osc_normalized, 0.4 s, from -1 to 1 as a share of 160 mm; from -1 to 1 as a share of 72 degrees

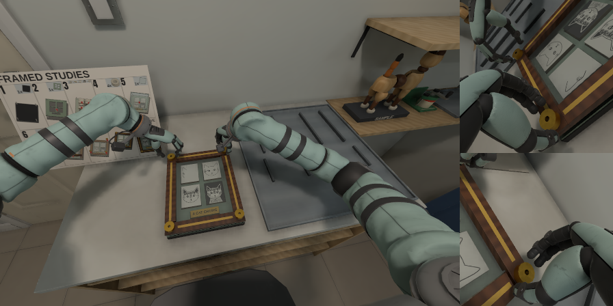R 535 -89 67, -1 -1 -100, 95 30 -1, 32, tips 13 17 105, 20 62 105, 5 62 106. L 540 92 67, 1 2 -100, -4 100 2, 32, tips 12 -18 104, 20 -62 105, 5 -62 105. Base. Head -12 42. Camera 141 -16 513, 63 -15 -76, -20 -98 3

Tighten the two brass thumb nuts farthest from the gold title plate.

[0.008, -0.001, -0.002, 0.002, 0.001, 0.658, 0.19, 0.000, 0.000, 0.000, 0.000, 0.000, 0.000, 0.000, 0.000, 0.000, -0.003, -0.003, -0.003, 0.005, 0.006, 0.659, 0.20, 0.000, 0.000, 0.000, 0.000, 0.000, 0.000, 0.000, 0.000, 0.000, 0.000, 0.000, 0.000, 0.000, 0.000]
